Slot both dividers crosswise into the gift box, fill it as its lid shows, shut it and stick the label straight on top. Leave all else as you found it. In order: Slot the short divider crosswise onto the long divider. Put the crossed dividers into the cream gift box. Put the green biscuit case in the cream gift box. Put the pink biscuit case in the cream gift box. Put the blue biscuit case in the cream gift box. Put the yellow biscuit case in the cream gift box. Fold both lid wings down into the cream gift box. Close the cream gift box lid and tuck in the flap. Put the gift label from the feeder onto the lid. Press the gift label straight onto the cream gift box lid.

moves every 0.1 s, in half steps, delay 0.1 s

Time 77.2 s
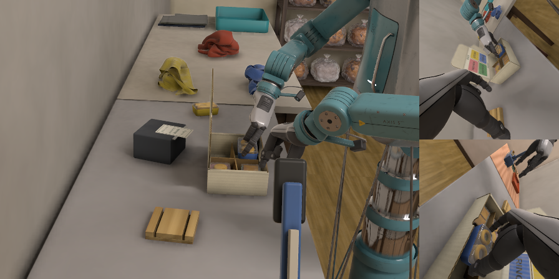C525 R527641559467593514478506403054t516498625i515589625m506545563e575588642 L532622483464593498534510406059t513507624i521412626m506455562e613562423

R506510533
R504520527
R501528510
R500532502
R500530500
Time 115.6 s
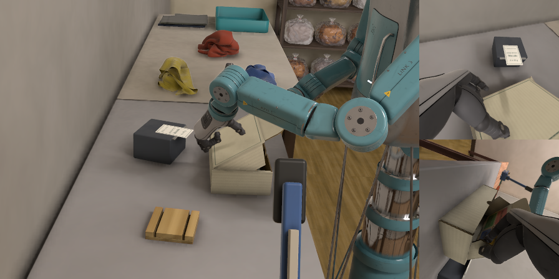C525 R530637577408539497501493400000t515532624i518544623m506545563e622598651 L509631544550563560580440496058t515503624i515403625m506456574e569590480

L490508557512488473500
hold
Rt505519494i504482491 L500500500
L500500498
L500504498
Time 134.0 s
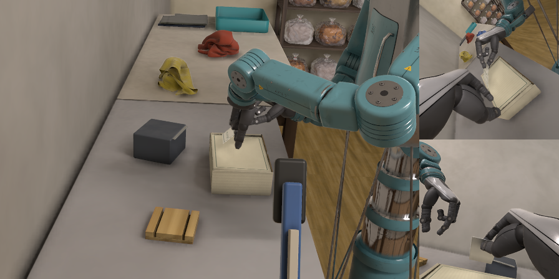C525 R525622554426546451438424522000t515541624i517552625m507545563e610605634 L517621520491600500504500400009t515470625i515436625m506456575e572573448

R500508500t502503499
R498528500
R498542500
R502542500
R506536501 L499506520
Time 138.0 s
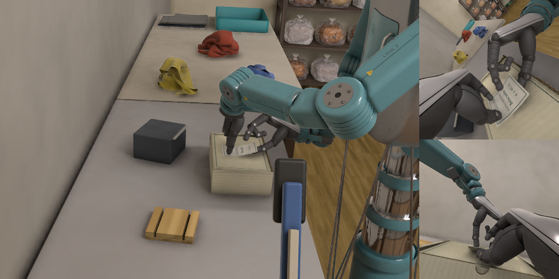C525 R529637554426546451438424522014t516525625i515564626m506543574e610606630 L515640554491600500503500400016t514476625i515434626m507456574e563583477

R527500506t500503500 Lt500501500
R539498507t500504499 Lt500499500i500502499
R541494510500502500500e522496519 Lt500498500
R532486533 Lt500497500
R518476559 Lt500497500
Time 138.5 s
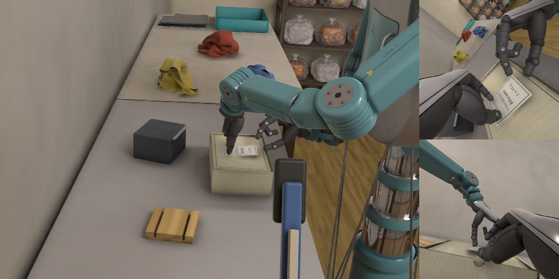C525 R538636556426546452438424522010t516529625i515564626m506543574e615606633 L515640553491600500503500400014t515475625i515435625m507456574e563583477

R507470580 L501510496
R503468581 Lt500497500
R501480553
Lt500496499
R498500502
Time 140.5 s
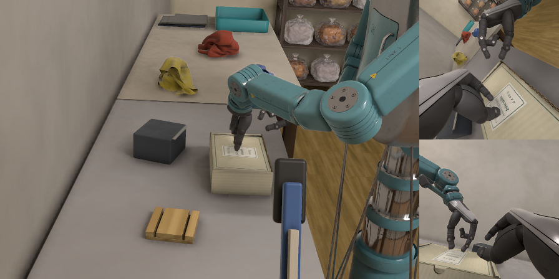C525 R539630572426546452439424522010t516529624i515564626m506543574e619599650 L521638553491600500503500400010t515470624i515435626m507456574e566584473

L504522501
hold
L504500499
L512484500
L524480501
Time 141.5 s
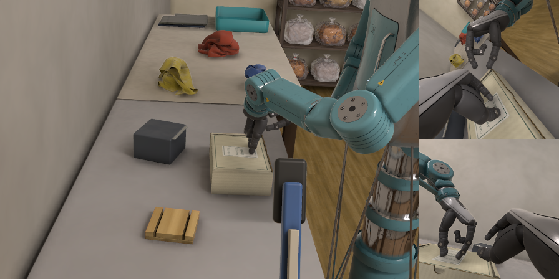C525 R539630572426546452438424522010t516529624i515564626m506543574e619599650 L529640553491600500503500400010t515471624i515435625m507456574e570587470

hold
hold
R499486522t500497500i500503500 L499476492t500503500i500496501e492486485
R500472544t500492500i500509500 L500446482t500510500i500489501
R503466555t500488500i500512500 L500434456t500513500i500488500
R501464553e499462552 L504444428t500509500
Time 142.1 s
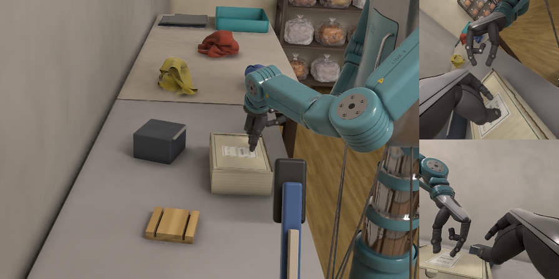C525 R539626578426547452438424522017t515525624i515569626m506543574e620594657 L529633551491600500503500400019t515476625i515429626m507456574e569583464

R501464551 L502450411
R501466553 L500452409
R501466555 L502452411
R501468551 L503456418
R500480530 L501472448
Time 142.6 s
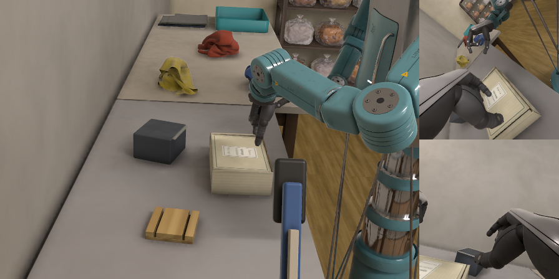C525 R540618591426547452438424522028t515517624i515576626m506543574e621585667 L530621530491600500503500400028t515483624i515423625m507456574e573576448

L501490480
hold
R500500500
hold
hold
hold
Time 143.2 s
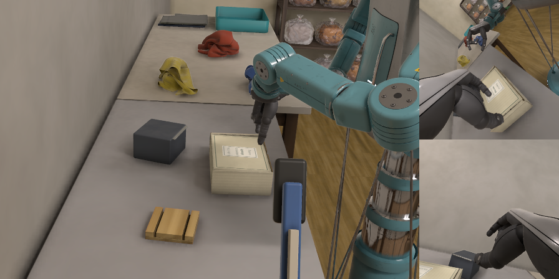C525 R540615595426546452438424522028t515517624i515576626m506543574e621582670 L530618523491600500503500400028t515483624i515423625m507456574e576573443

R502500500
hold
hold
hold
hold
hold
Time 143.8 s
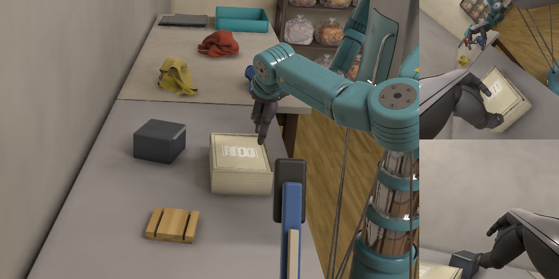C525 R540615595426546452438424522028t515517624i515576626m506543574e621582670 L530618523491600500503500400028t515483624i515423625m507456574e576573443

hold
hold
hold
hold
hold
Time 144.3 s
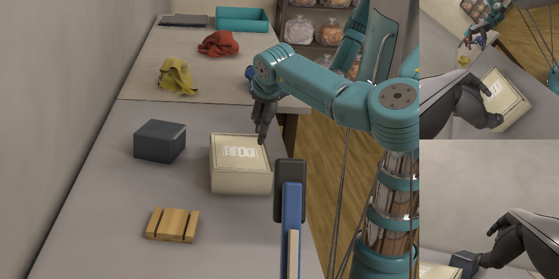C525 R540615595426546452438424522028t515517624i515576626m506543574e621582670 L530618523491600500503500400028t515483624i515423625m507456574e576573443

done
